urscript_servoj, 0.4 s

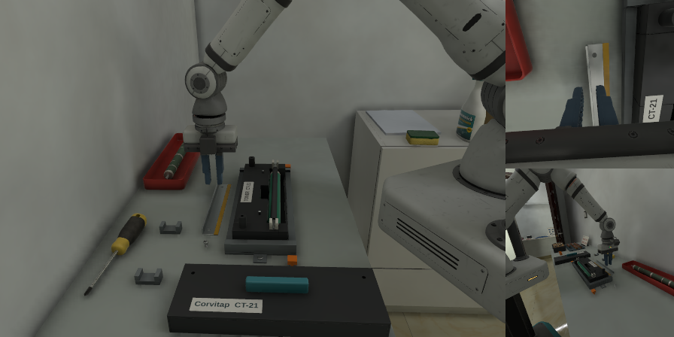R joints -53 43 96 0 41 -100, 403 458 47, 0 0 -100, -45 -89 0, 16. Torso joints 549. Base. Camera -323 661 422, 84 -35 -43, -39 -92 -2
servoj([-0.9262, 0.7528, 1.6745, 0.0029, 0.7147, -1.7486])
rq_move(218)
set_torso([0.549])
set_base([0.000, 0.000, 0.0000])

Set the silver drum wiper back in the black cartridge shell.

servoj([-1.0069, 0.7736, 1.7019, 0.0038, 0.6670, -1.6699])
